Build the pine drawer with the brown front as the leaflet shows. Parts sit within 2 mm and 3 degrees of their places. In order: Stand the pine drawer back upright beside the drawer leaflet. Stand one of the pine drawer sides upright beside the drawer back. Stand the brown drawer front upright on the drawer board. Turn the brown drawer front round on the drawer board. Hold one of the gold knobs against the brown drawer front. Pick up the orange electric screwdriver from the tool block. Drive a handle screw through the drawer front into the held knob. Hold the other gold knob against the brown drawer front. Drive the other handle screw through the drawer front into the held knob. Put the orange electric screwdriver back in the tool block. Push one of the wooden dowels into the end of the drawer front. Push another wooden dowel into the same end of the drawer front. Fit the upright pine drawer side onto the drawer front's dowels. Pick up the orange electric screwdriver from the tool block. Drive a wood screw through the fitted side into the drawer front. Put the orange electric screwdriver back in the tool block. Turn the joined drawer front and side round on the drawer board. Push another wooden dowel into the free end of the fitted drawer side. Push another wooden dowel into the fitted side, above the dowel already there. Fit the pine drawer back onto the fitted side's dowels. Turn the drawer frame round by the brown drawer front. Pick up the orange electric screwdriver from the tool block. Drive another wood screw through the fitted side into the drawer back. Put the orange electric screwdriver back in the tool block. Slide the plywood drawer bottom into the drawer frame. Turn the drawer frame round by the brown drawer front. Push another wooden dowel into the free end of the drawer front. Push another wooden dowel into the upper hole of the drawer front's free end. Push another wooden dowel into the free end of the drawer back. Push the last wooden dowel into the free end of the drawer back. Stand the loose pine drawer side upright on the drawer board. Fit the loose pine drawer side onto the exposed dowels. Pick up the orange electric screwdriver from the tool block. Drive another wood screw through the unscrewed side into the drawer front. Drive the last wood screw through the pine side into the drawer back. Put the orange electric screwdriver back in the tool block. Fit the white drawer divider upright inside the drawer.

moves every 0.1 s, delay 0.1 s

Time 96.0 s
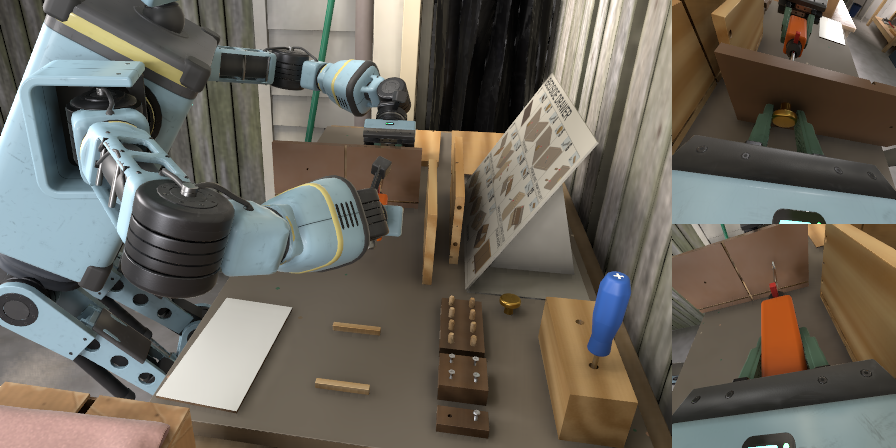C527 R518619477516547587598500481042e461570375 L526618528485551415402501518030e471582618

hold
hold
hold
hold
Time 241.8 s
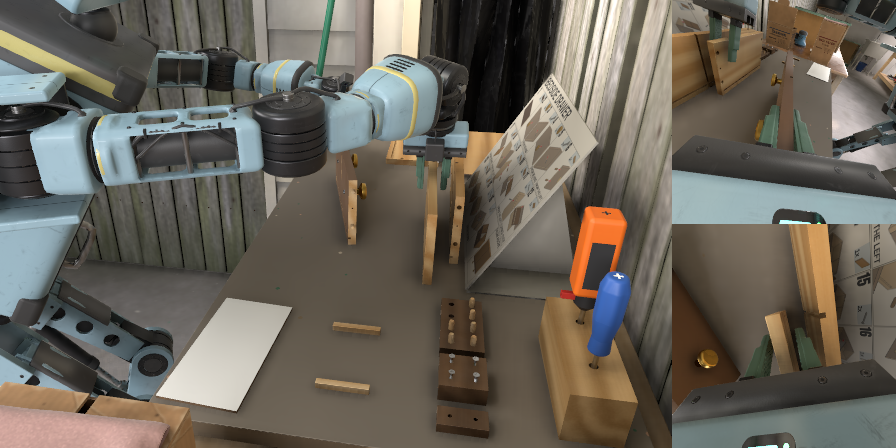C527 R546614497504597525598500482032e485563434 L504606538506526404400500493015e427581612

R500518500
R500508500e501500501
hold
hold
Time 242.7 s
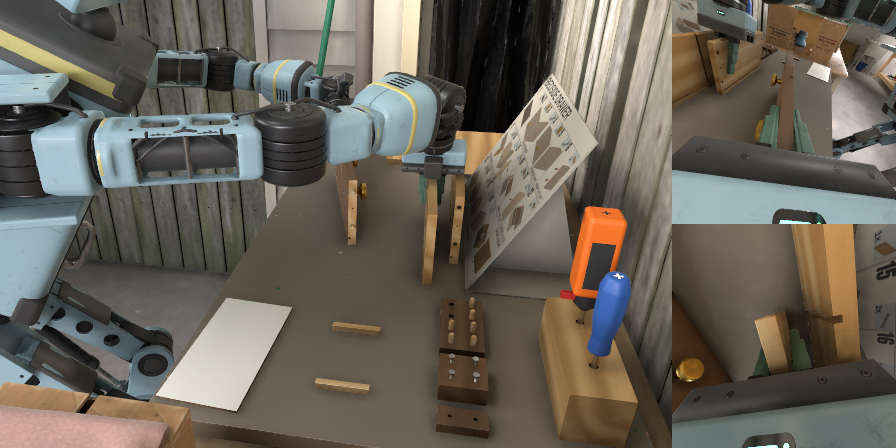C527 R546620497504597525598500483015e485567434 L504606538506526404400500493015e427581612

R501498500
R501486500
R500471498
R499458494
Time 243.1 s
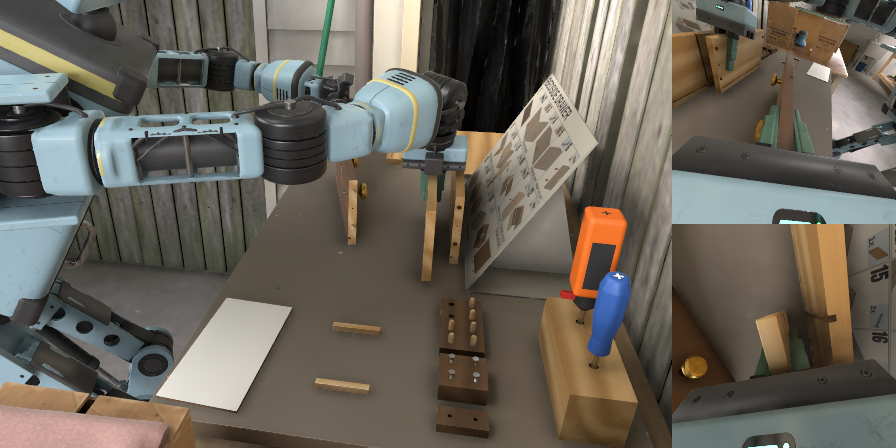C527 R547617497504597525598500482015e485566434 L504606538506526404400500493015e427581612

R498450490
R496447487499497500500
R495448487498493499500
R494457490498486497500e497474497
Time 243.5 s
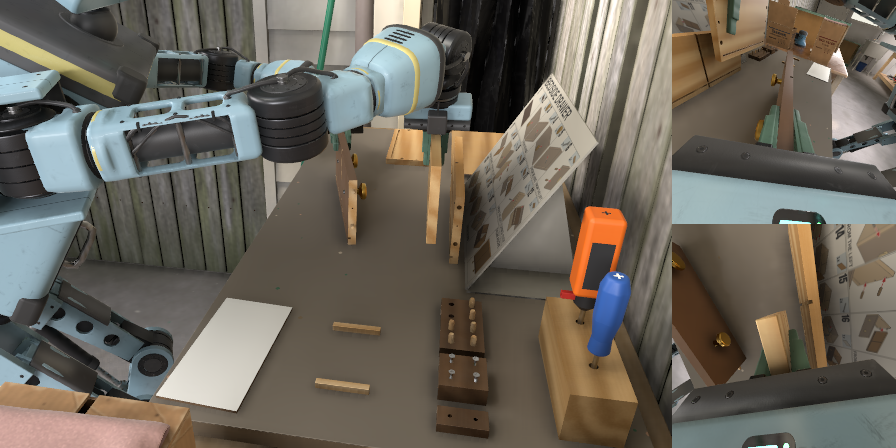C527 R545596493504597525599499485015e485557431 L504606538506526404400500493015e427581612

R492467494497480496500
R492478496497478495500
R492485499497477495500
R493490499497477495500
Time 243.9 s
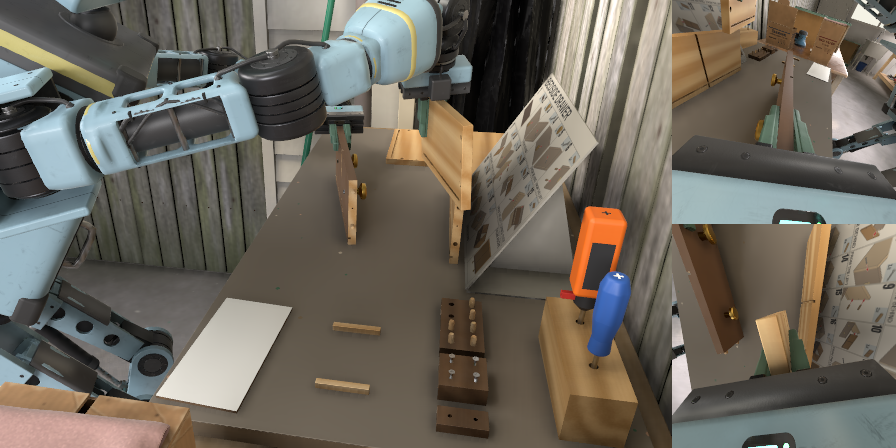C527 R542583490504597523599493515015e484548429 L504606538506526404400500493015e427581612

R493492499497478495500
R493493499497478495500
R493494499497478495500
R493495499497477495500
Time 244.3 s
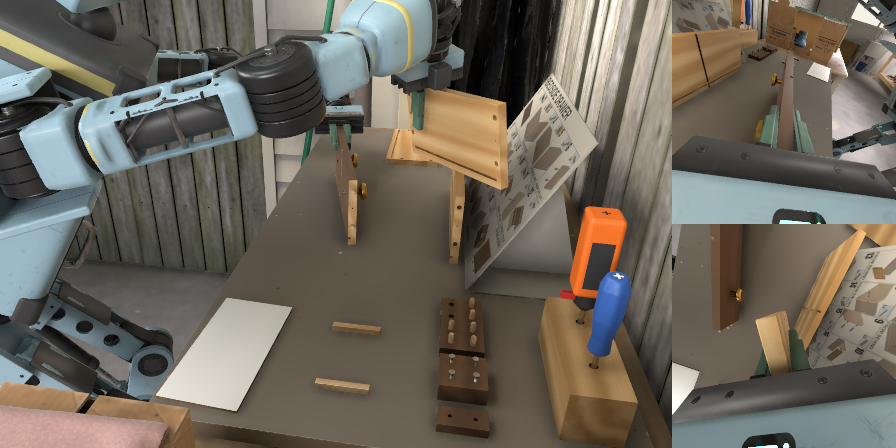C527 R539580490504598521587487547015e484547428 L504606538506526404400500493015e427581612

R493496499498477495500
R492498499497478495500e498497492
R492499499497478495500e499496494
R493499499497477495500
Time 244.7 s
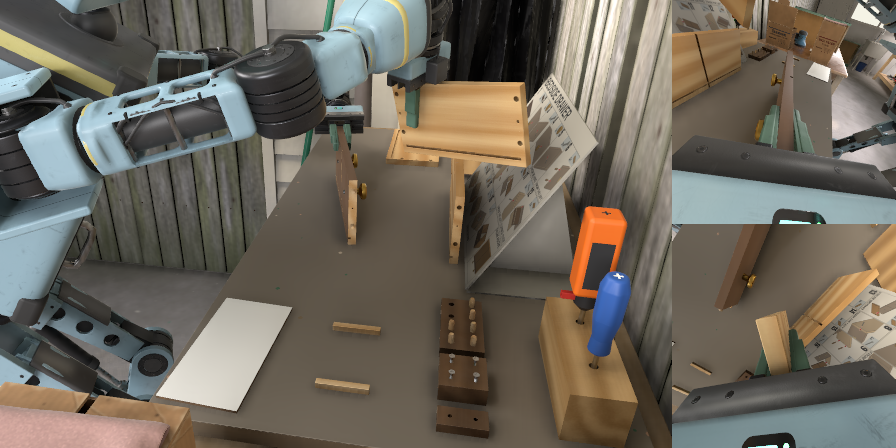C527 R536579490504598519565483574015e484546425 L504606538506526404400500493015e427581612

R493499499497477495500
R492500498497478495500
R492499498497478495500
R492499498497477496500
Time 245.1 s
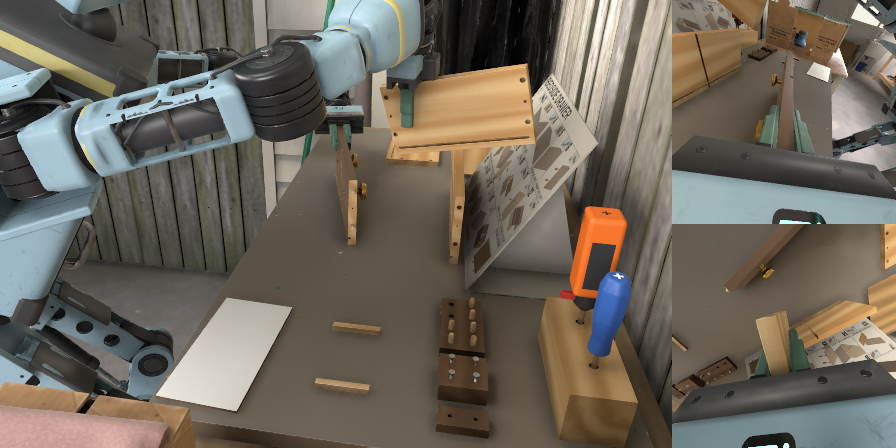C527 R532578489505598517535482592015e484546423 L504607538506526404400500493015e427581612

R492499498497477496500
R493500498498478495500e499498491
R493499498498478495500
R492499498497477496500
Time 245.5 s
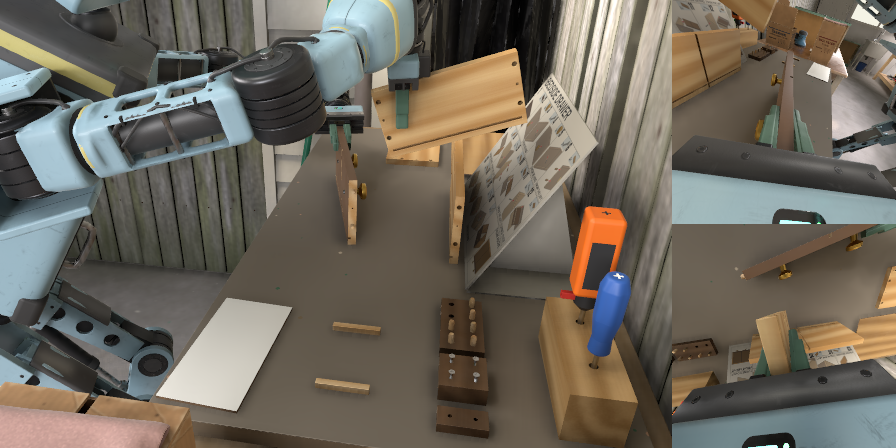C527 R529578488506599516501484599015e484546420 L504607538506526404400500493015e427581612

R492500498497477496500
R492500497497478495500
R492499497497478495500
R492499497497477496500
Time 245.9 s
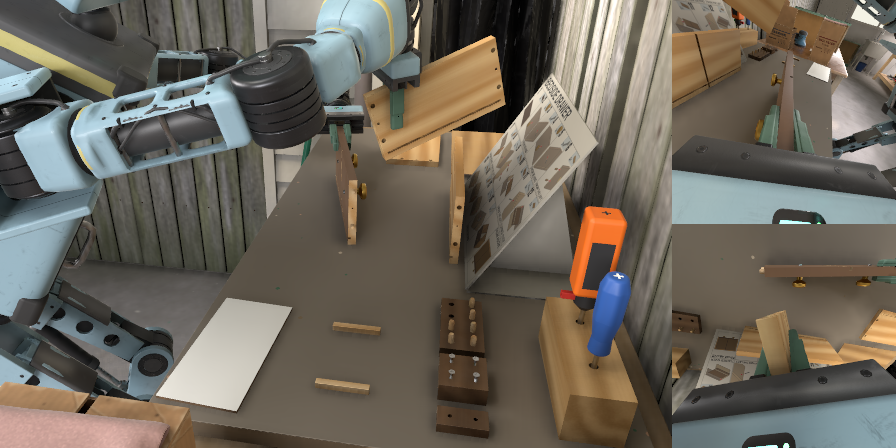C527 R525579487507599513467490594015e484547418 L504607538506526404400500493015e427581612

R492499497497477496500
R492499497498478496500e499499492
R492499497498478496500e499497493
R492499497497477496500e499498494
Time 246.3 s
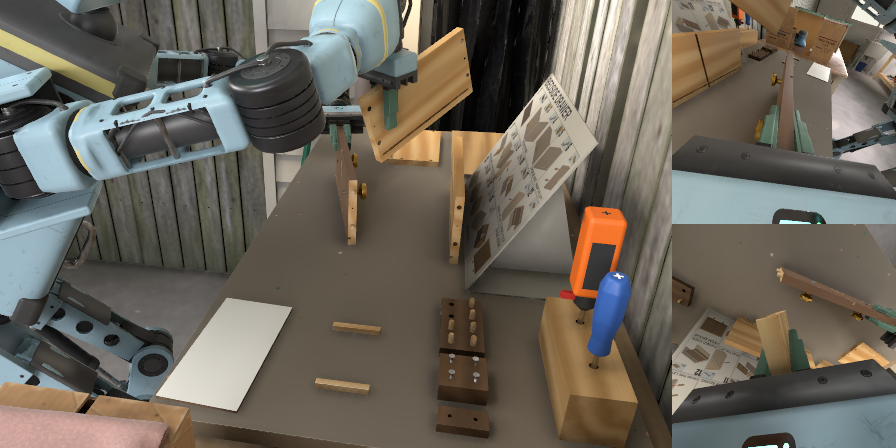C527 R522578486508599512436496577015e483547415 L504607538506526404400500493015e427581612

R492499497497477496500e500501495
R492499497497478496500e499500493
R492500497497478496500e499499494
R491500497497478496500
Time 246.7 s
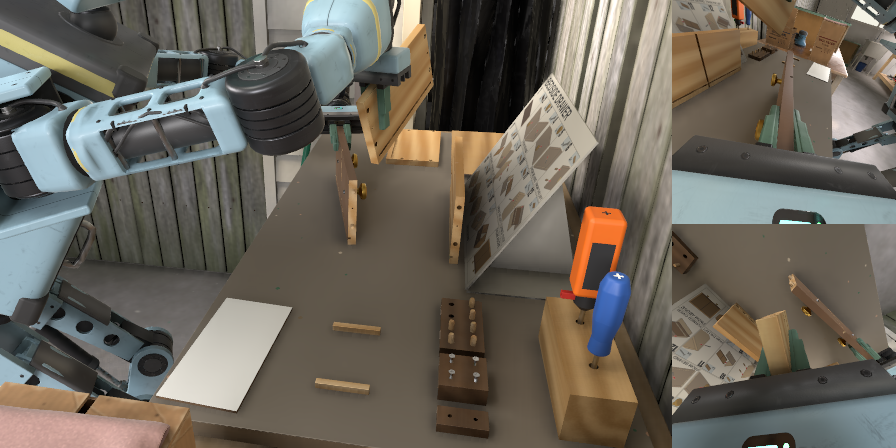C527 R518578485510599510414503551015e483547413 L504607538506526404400500493015e427581612

R491499496497478497500
R492499496497477497500
R492500496496477497500
R492499496496478497500
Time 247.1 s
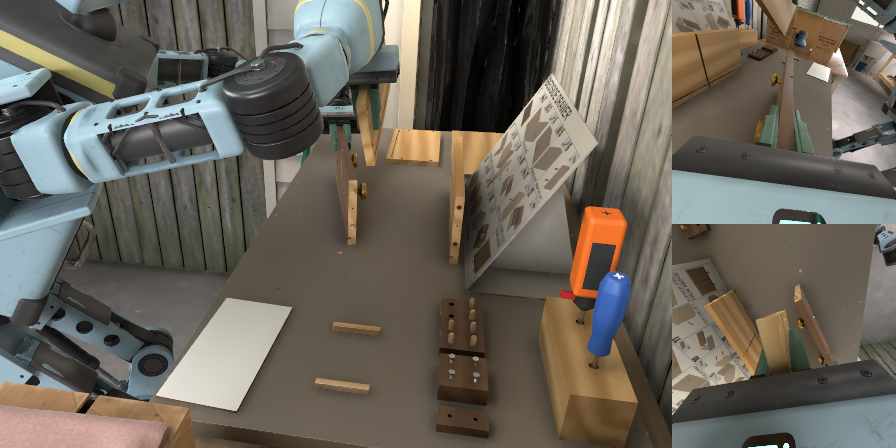C527 R515579483511599509402510518015e483547410 L504607538506526404400500493015e427581612

R492499496497478497500
R491499496497477497500e498498492
R491499496496477497500
R491499496496478497500
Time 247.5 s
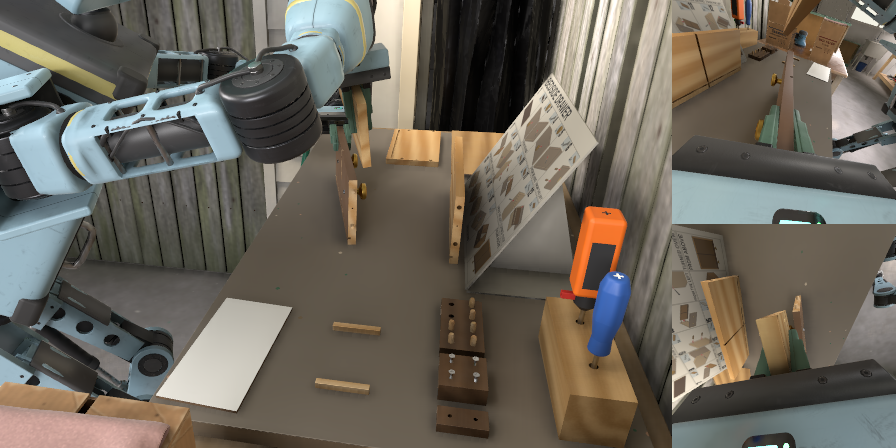C527 R511578481514599507402514484015e482547408 L504607538506526404400500493015e427581612

R492499496496478497500
R492499495496478497500
R491499495496478498500
R491500495496478498500
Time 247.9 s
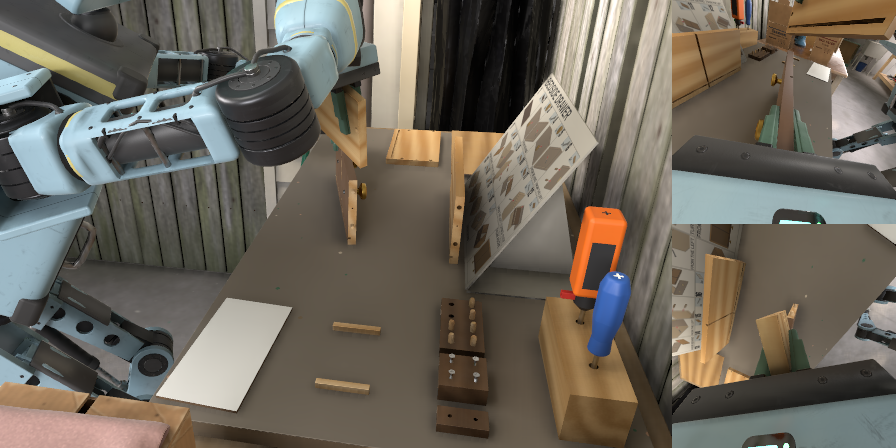C527 R507578479516599505414517451015e482547406 L504607538506526404400500493015e427581612

R492501496495478498500
R492502495495478497500e498498494
R491503495495477498500e496492492
R491503495495477498500e495489492
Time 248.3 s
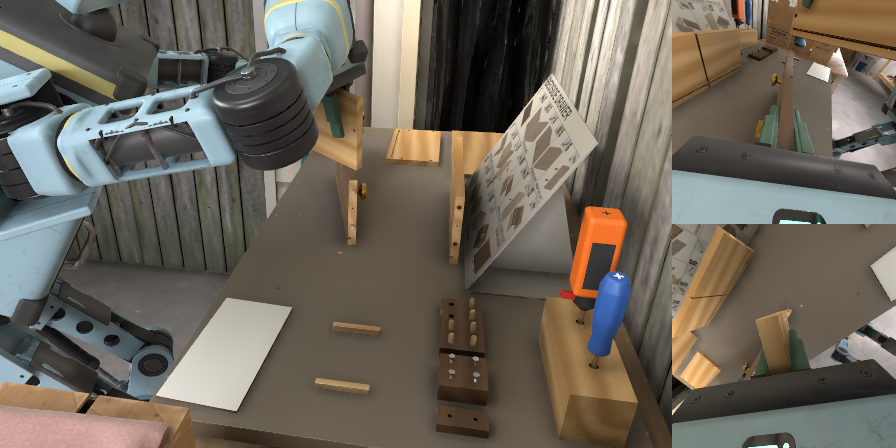C527 R503579477519598504436515424015e481547403 L504607538506526404400500493015e427581612

R491504495495478498500e496494491
R491506495495478498500
R492507495495480499500
R495504497497487500500
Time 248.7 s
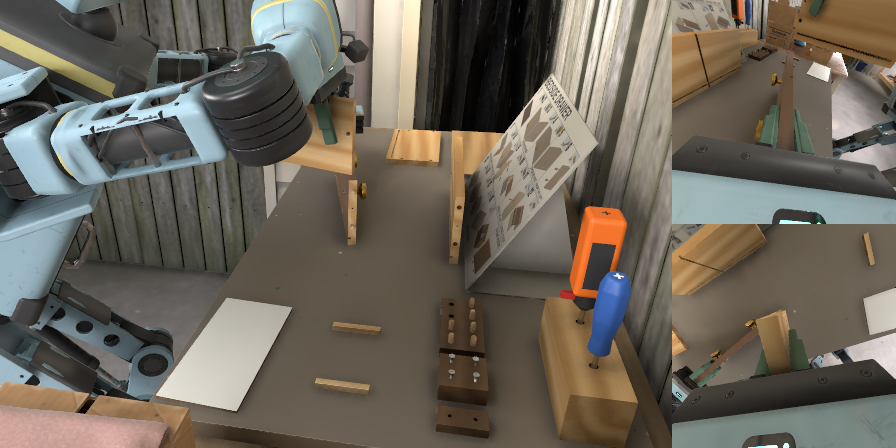C527 R500581475521598503466510407015e480545400 L504607538506526404400500493015e427581612

hold
R500499500
hold
hold
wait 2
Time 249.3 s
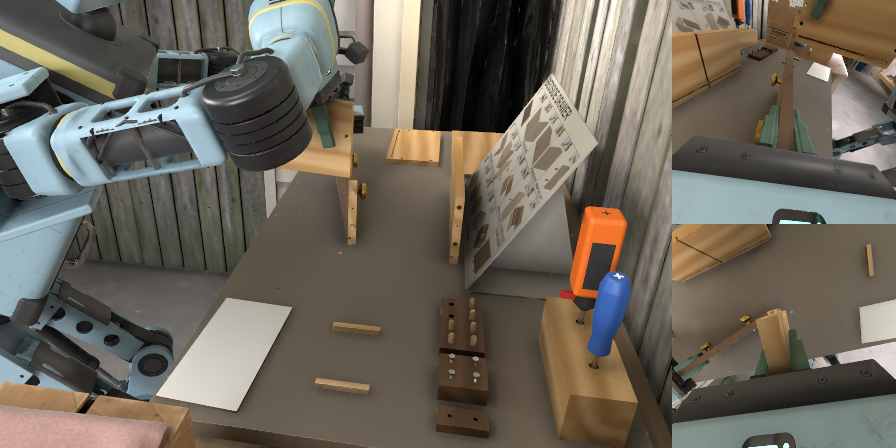C527 R499582474521598503473509404015e480546399 L504607538506526404400500493015e427581612

R500499500
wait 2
R497505498497490499500
R494513495495481498500
R495525495494479498500
R500535496495481499500e501517492
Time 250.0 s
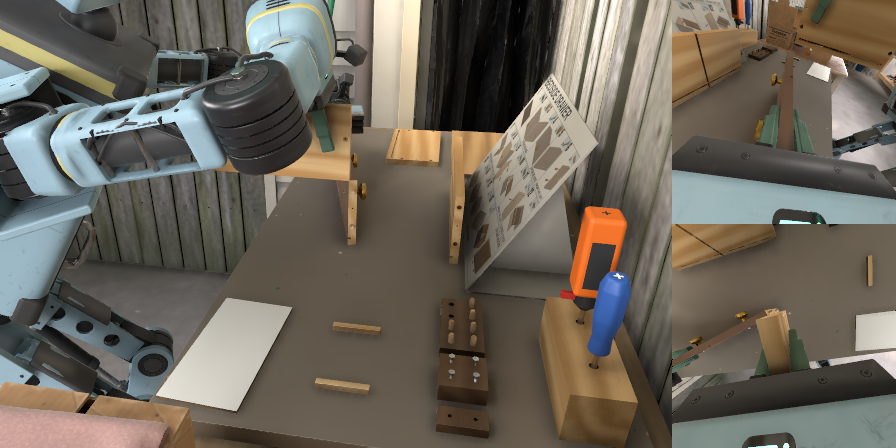C527 R498585473523597502487505401015e480547398 L504607538506526404400500493015e427581612

R505544498497488500500e502520495
R509547500499495501500e502522496
R510545502
R508540503
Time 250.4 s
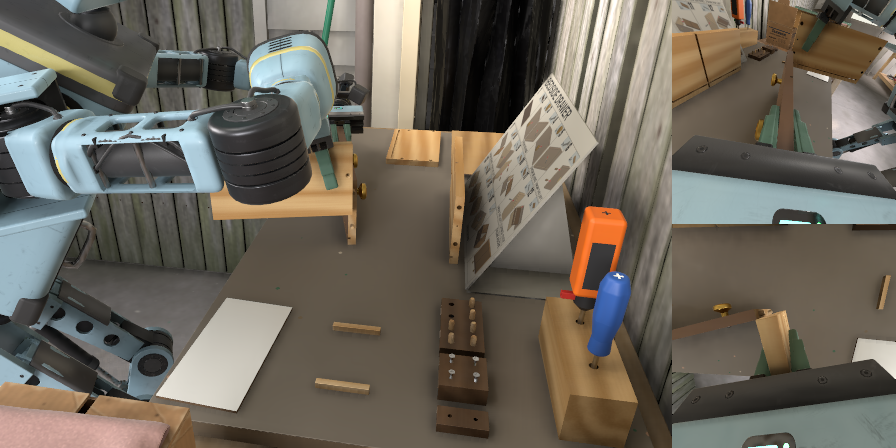C527 R499603472524597502506500400015e480556395 L504607538506526404400500493015e427581612

R504531505
R501522505
R500511504
hold
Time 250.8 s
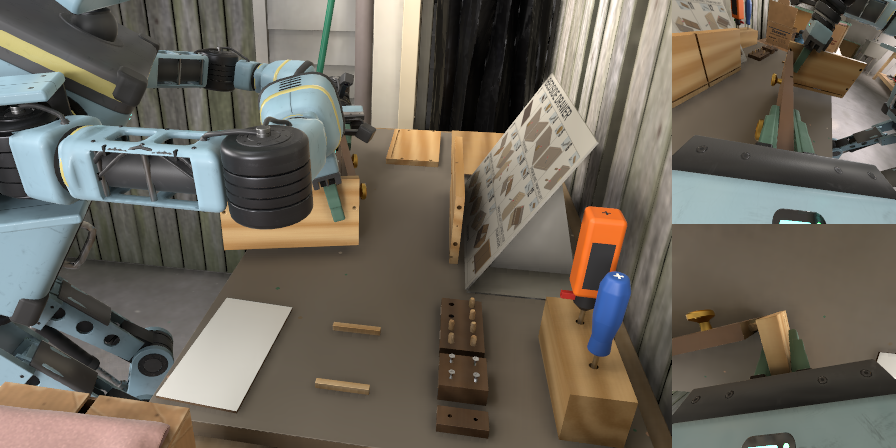C527 R502617474524597502506500400015e482563397 L504607538506526404400500493015e427581612

hold
hold
R499502501500499501500
R499506501500499502500
R499507501
